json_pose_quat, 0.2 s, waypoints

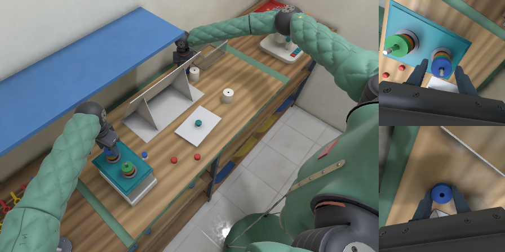R 922 -426 24, -1 0 -100, -81 -59 1, 40. L 778 238 221, 0 0 -100, 99 11 0, 57. Base. Camera 278 432 1021, 33 -46 -82, -82 -57 0
{"right": {"position": [0.922, -0.426, 0.024], "rotation": [0.001, 0.890, -0.455, -0.003], "gripper": 0.040}, "left": {"position": [0.778, 0.238, 0.221], "rotation": [0.000, 0.667, 0.745, 0.002], "gripper": 0.057}, "base": [0.000, 0.000, 0.000]}

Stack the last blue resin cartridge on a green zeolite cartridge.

{"right": {"position": [0.922, -0.427, 0.035], "gripper": 0.031}, "left": {"position": [0.778, 0.238, 0.229]}}
